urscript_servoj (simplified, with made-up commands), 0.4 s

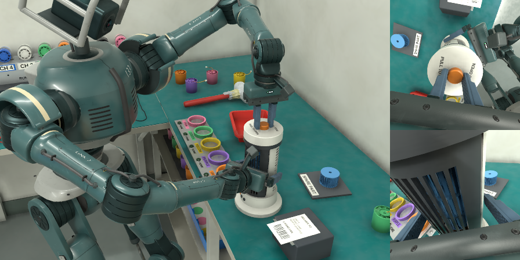R joints 77 3 -108 76 -10 12 -93, 439 234 124, 2 94 -35, 100 -2 0, 109. L joints 132 47 -125 105 -64 82 6, 439 238 279, 0 0 -100, -66 -75 0, 29. Torso joints 406. Base. Camera 851 -704 871, -48 71 -52, 83 55 -2
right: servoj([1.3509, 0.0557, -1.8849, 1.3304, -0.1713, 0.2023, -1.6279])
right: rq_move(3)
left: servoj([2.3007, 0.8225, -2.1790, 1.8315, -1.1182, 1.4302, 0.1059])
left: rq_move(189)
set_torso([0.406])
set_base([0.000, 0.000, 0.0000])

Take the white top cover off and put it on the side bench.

right: servoj([1.3510, 0.0543, -1.8846, 1.3259, -0.1720, 0.2064, -1.6265])
right: rq_move(131)
left: servoj([2.3036, 0.8221, -2.1768, 1.8298, -1.1157, 1.4340, 0.1051])
left: rq_move(255)
set_base([0.000, 0.000, 0.0001])
